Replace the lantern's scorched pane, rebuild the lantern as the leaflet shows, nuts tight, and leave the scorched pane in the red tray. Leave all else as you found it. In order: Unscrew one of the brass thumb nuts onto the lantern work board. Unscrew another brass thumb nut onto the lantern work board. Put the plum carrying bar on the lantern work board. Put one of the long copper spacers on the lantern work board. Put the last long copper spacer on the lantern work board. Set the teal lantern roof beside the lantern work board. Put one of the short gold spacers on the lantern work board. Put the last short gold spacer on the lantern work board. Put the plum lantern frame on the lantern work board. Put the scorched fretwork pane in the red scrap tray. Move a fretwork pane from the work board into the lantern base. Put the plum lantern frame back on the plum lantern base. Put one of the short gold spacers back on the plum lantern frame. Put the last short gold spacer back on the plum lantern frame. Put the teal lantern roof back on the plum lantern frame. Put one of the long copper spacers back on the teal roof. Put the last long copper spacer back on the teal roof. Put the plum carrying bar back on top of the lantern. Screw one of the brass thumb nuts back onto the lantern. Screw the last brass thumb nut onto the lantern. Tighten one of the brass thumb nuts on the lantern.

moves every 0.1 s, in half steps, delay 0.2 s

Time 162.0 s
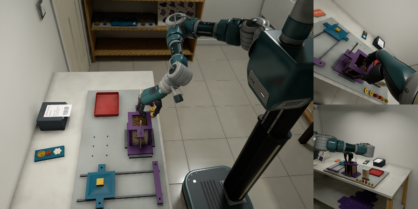C546 R504684413500600501400500490026t515526625i524568625m507567625r490540566l479539559e535630498

R502504498
hold
hold
hold
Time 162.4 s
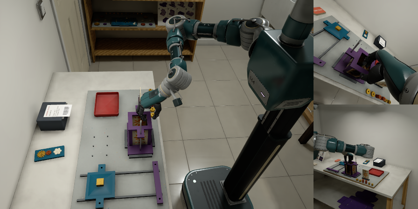C546 R504686412500600500400500490026t515526625i524568625m507567625r490540566l479539559e535631498

R502512498
R502522498t500503500i500497500m500497500
R504522498t500506500i500495500m500495500
R502510500i500495500m500495500
Rt500505500i500495500m500495500
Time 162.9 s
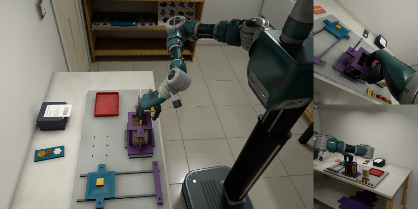C546 R504689412500600500400500490023t515528625i524566625m507566625r490540566l479539559e535633497

Rt500503499i500498499m499498499
Rt501510497i499496499m499496498r500500498l500501499
Rt501516494i499493497m499493496r500500497l501500497
Rt502518494i499492498m500492497l501500497
Ri499491497m500491496r500500497l501500497
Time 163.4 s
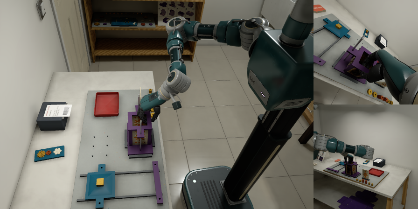C546 R504690413500600500400500490014t515533624i523562625m506562625r490540565l479539559e535633497

Rr500500497
R504490496l500500498
R504474496t501517494m499492497r500500497l500500498
R502460496e492474505
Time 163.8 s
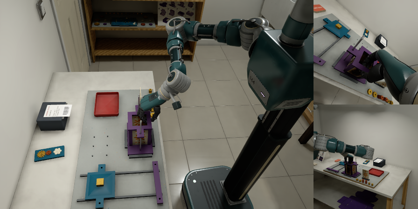C546 R504690413500600500400500490013t515533624i524561625m507561625r490540561l479539555e535633497

R500454498r500501497l500501498e492472503
R502452498
R502450498
R502450498r499501499l500501499
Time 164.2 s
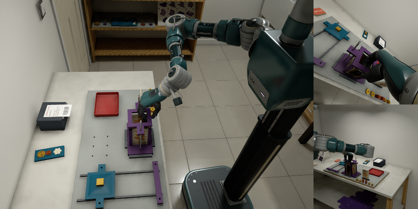C546 R504683412500600500400500490013t515533624i524561625m506561625r490540558l479540553e534629497

R502452498
R502452498
R502454498r500501499l500501499
R502462498500500500500
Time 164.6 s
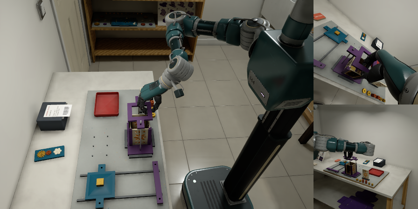C546 R504674412500600500400500490013t515533624i524561625m506561625r490541557l478541552e533626498

R502478498
hold
hold
R504498498
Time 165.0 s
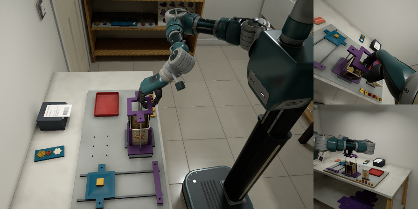C546 R504667412500600500400500490013t515533624i524561625m506562625r490542556l478542551e532623498

hold
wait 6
R499484486
R491470473e482486476
R480464442500500502500e463482447
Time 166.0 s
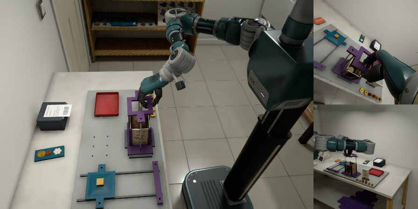C546 R504666412500600500400500490013t515533624i524561625m506562625r490542556l478542551e532622497

R474470418e454490422
R472486398500502504500e450498402
R478500392e458506394
R487522391500500504500e466512397
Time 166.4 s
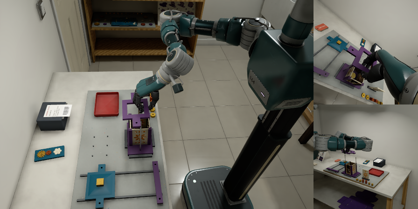C546 R499660397499600500400499491013t515533624i524561625m506562625r490542556l478542551e523620482

R498536396
R507554405500500504500
R514568412
R517582424
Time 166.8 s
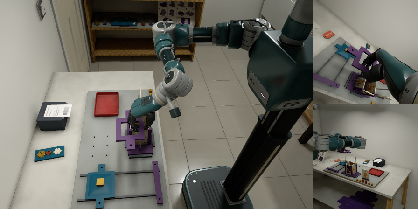C546 R498667376497600501400497491013t515533624i524561625m506562625r490542556l478542551e518624461

R518590434e510548435
R517598448500500502500e513546447
R514604458e516546456
R513608469
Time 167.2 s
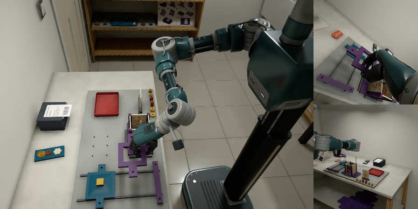C546 R500685362497600501400497491013t515533624i524561625m506562625r490542556l478542551e520633447

R510608475498500502500
R507604485t502516495i498491497m500491496r500501500
R505594491e522544482
R504574496e517530486
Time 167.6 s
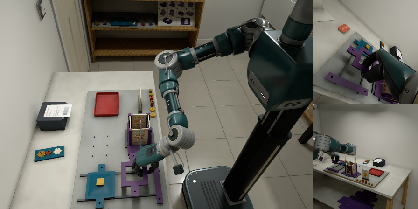C546 R502704357496600501400496491013t515533624i524561625m506562625r490542556l478542551e523642442

R504552498
R502528500
R502512500
R502504500
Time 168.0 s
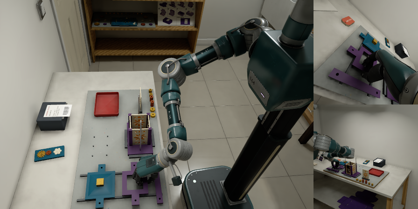C546 R502719357496600501400496491013t515533624i523561625m507561625r490543556l478542551e528649439

hold
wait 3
R500498500
hold
hold
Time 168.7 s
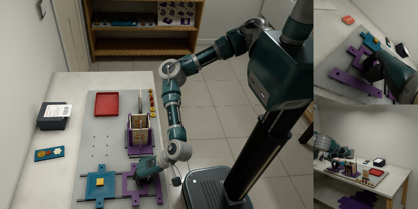C546 R502719357496600501400496491013t515533624i523561625m507561625r490543556l478542551e528650439

hold
R502500500t501512496i499493498m499493497
Rt500504499i500498499m500498499
Rt500499500i500501500m500501500
Rt500499500i500501500m500501500
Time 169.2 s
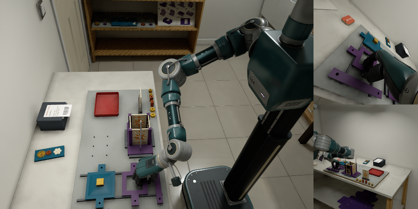C546 R502719357496600501400496491014t515532624i523562625m506562625r490543556l478542551e528650439

Rt500498500i500502500m500502500
Rt500498500i500502500m500502500
hold
Rr500499502l500499501
R502496500t500497500i500502500m500502500l500498504
R502484500i500502500m500503500r500498506l501497504
R504470500t500503500i500498500m500497500r500498508l501498507
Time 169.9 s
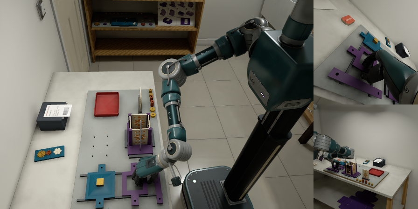C546 R502719357496600501400496491021t515529624i523565625m507565625r490542558l478541552e528650439

R509450505i500496500m500495500r500499507
R515434515t500505500i500496500e482470520
R529424531i500499500m500499500e479464534
R545424548t501508498i500497499m500497498r500500499l500501499
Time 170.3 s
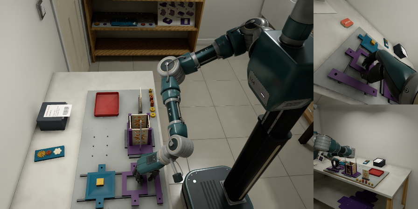C546 R503710358495600500400495491015t515532624i523562625m507562625r490540566l479539559e525646442

R552430563502500498500t500501500i500499500m500499500r500499500l500500501
R551438571t501506498i500496499m500496499r500500499l500500499
R544446580502500496500t500496501i500500501m500501501r500500501l500500501e495476575
R535452589e500472584
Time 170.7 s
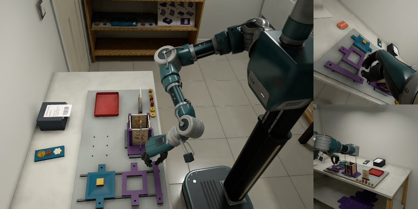C546 R512696370496600501400496491009t515536623i523560625m507560625r490540566l478539559e523641453

R519460597e507472598
R504466600500500498500e516468607
R483476600500500496500e525464614
R467482598e533460613
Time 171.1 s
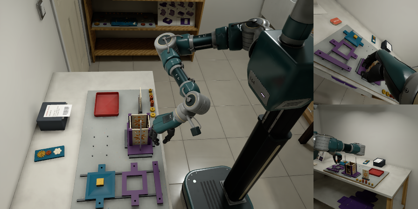C546 R516687389497600500400497491013t515533624i523561626m507561625r490540566l478539560e524635472

R456492589
R453500579500498498500
R461512556
R475520535
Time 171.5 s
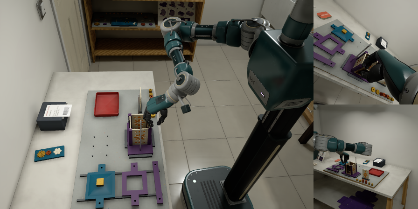C546 R509685406499600500400499491013t515533624i523561626m507561625r490540566l478539560e529630489

R491518513502500500500
R498510504
R504506500
hold
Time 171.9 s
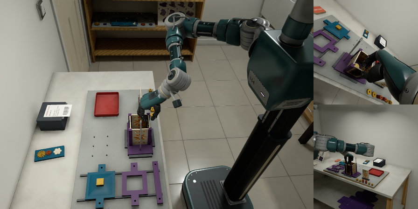C546 R504688412500600500400500490013t515533624i523561626m507561625r490540566l478539560e534628497

hold
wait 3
R502498496
hold
hold
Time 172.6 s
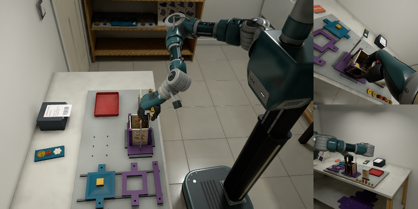C546 R504689413500600500400500490013t515533624i523561626m507561625r490540566l478539560e534629497

hold
R504508498
R504518498
R502524498
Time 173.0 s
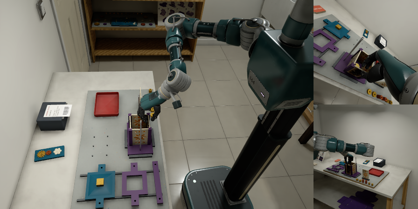C546 R504689412499600500400499490013t515533624i523561626m507561625r490540566l478539560e534629497

R502522498t500502500i500496500m500497500
R502516498t500505500i500494500m500495500
R502508498i500494499m500495500
Rt500504500i500493499m500495500
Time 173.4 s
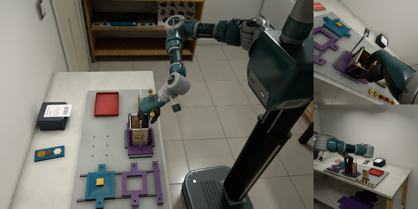C546 R504694412500600500400500490008t515535624i523558626m507558625r490540566l478539560e534631496

Rt500504500i500495500m500495500
Rt500499500i500501500m500495500
Rt500505498i499498498m499498498r500500499
Rt501510496i499495497m499497497r500500497l501500497
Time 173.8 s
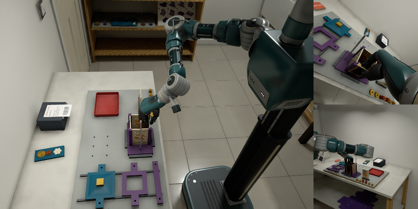C546 R504694412499600500400499490001t515537625i524554626m507554626r490540566l478539560e534631496

Rt501515494i499493497m499495496
Rt501513495r500500497
R504490500t501512496r500500497l501501497
R502472500r500500497e497478506
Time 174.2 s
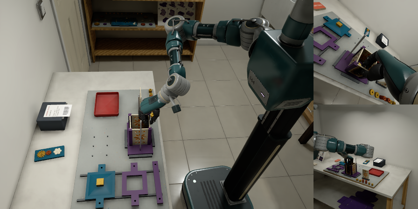C546 R504694412500600500400500490000t515539623i524553625m506554625r490540563l479539557e534631496

R502450498r500500497
R502432498r500500497l500500498
R502424498
R502420498r500501497l500500498
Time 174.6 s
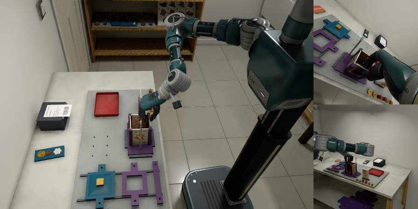C546 R504685412499600500400499490000t515539624i524553625m506554625r490540560l479540554e533627497

R502420498
R502422498e494458505
R496426500500498500500r499501499l500501499
R484432504502492500500
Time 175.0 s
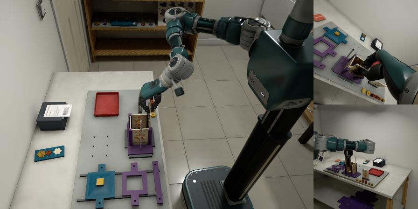C546 R504669412499600500400499490000t515539624i524553625m506554625r490541557l479540552e532620498

R463448512504480500500
R438468520508466499500i498493498r500502499l500501499
R418488530510454497500
R411504537512448497500
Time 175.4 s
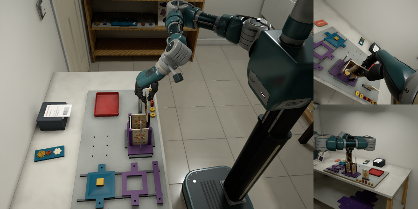C546 R497659415499600503403500477000t515539624i524553625m506554625r490542556l478541551e534613501

R414516542512446497500
R420524548512446497500
R425532553512446497500e507498507
R431536559512446495500
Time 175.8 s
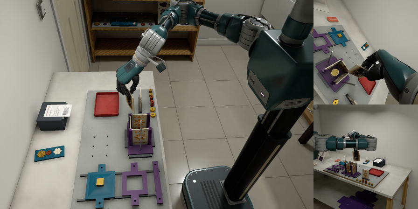C546 R479661423500599511417506444000t515539624i524553625m506554625r490543556l478542551e537613505

R438538562512446495500
R446542567513446493500
R451544573513446491500
R457546578513446491500
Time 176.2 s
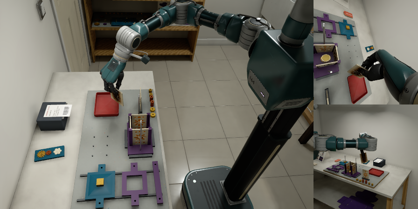C546 R465669436498598520444515419000t515539624i524553625m506554625r490543556l478542551e536614505

R464548584513448489500
R470550589513448489500
R476552589513450487500
R482552586513452487500
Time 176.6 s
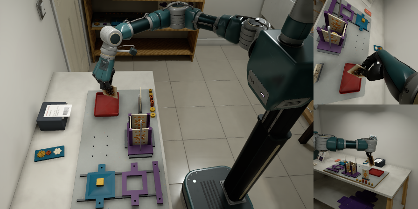C546 R456679454497596528477526406000t515539624i524553625m506554625r490543556l478542551e533618499

R489546571511460489500
R495538551507472493500
R499526530506484497500
R501514512i498493497m500496498
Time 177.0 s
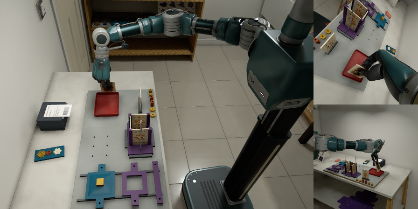C546 R453689469497594533506533406000t515539624i524553625m506554625r490543556l478542551e528622492

R502506502
R504502498
hold
hold
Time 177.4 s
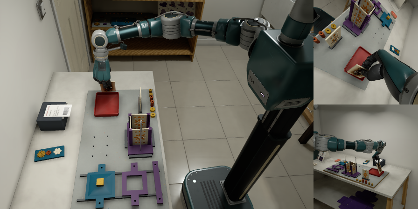C546 R453691471496594535508535407000t515539624i523552625m506554625r490543556l478542551e528623490

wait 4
R504496498500500498500
hold
R504498498
hold
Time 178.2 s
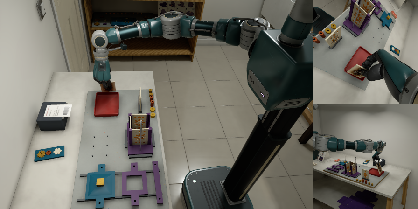C546 R453691471496594535508535407000t515539624i523552625m506554625r490543556l478542551e528623490

hold
R506508497496508500500
R506520497492514501500e504506502
R506530499494512501500
R504528500
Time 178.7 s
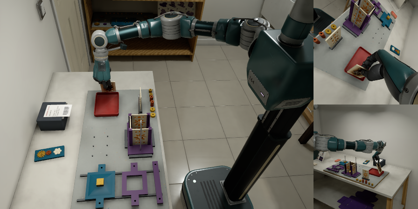C546 R453692470498594533506533406000t515539624i523552625m506554625r490543556l478542551e528624490

R504520496
R504510496t502509497i499495498m500497499
R504502496504492502500t501503499i500498499m500499499
R503502494508486501500t500499500i500501500m500501500
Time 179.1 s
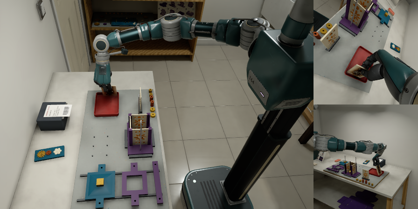C546 R453697471499595531502531405000t515539624i523552625m506554625r490543556l478542551e528626490

R503504486t500499500i500501500m500501500
R504510478502496500500t500498500i500502500m500502500
R505518473t500498500i500502500m500503500
R505524473498500500500t500494500i500507500m500506500r500499501l500499501
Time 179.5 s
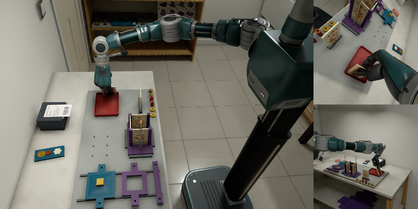C546 R453699469496594534508535406003t515537624i524554625m506556625r490543556l478542551e527626488

R505530473496500500500t500491500i500511500m500509500r500499502
R505534473t500493500r500498506l500499504
R506538477498500500500r500499504l501497505
R506536481498500500500r500499507l501498506
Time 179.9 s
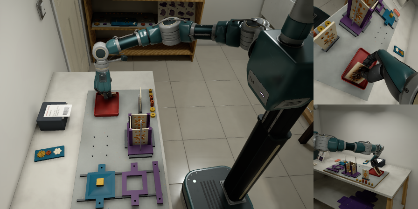C546 R453704464496594533508533406018t515530624i524563625m507563625r490542557l478541552e527630484

R506534481m500501500
R506530479498500500500r500499504l500501503
R504524478496500500500l500500502
R504518478
